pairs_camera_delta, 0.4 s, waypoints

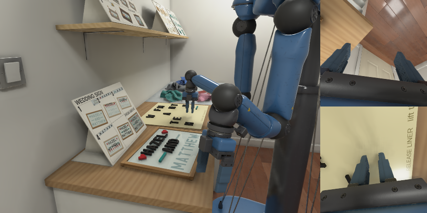R 191 27 1368, 1 96 27, 95 8 -30, 23. L 138 195 586, -15 98 16, 30 20 -93, 94. Base. Camera 463, -2 -96 -28

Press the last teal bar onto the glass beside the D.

R: position x=+62 y=-41 z=+147 rotation rx=+0.4 ry=-0.7 rz=-0.5 | L: position x=+0 y=+0 z=+0 | base forward=+0 left=+0 turn_left=+0.0
